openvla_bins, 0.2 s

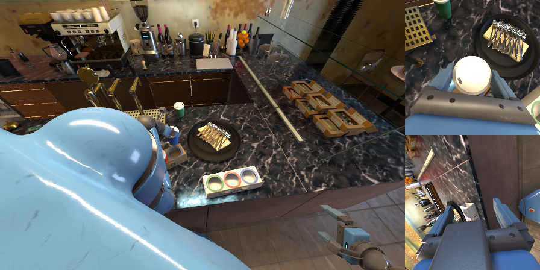R 449 318 533, 2 -6 100, -2 100 6, 94. L -173 -17 815, 27 13 95, 89 35 -30, 82. Base. Head 41 49. Camera 1709, 0 -66 -75

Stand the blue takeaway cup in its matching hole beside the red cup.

128 128 128 128 128 128 255 132 150 118 129 129 130 214 128 128 128 128 128
